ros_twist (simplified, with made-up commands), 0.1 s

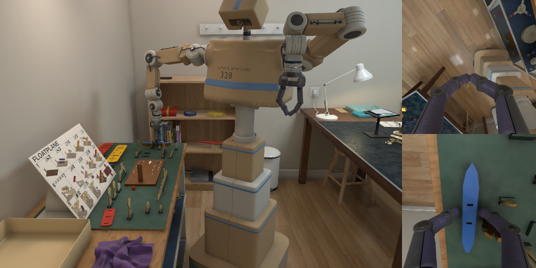R 68 -546 29, 0 0 -100, 86 51 0, 34, tips 0 -25 146, 0 25 147. L 347 320 393, 0 0 -100, 0 -100 0, 0, tips 0 9 145, 0 -5 146. Base. Camera 1438 613 667, -81 -50 -31, -52 85 -1

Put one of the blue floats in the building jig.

right_twist: {linear: {x: 0.000, y: 0.000, z: 0.000}, angular: {x: 0.00, y: 0.00, z: 0.00}}
right_gripper: {position: 0.026}
right_thumb: {thumb_x: 0.000, thumb_y: 0.048, thumb_z: 0.000}
right_index: {index_x: 0.000, index_y: -0.062, index_z: -0.001}
left_twist: {linear: {x: 0.000, y: 0.000, z: 0.000}, angular: {x: 0.00, y: 0.00, z: 0.00}}
left_gripper: {position: 0.000}
left_thumb: {thumb_x: 0.000, thumb_y: 0.000, thumb_z: 0.000}
left_index: {index_x: 0.000, index_y: 0.000, index_z: 0.000}
cmd_vel: {linear: {x: 0.000, y: 0.000}, angular: {z: 0.00}}
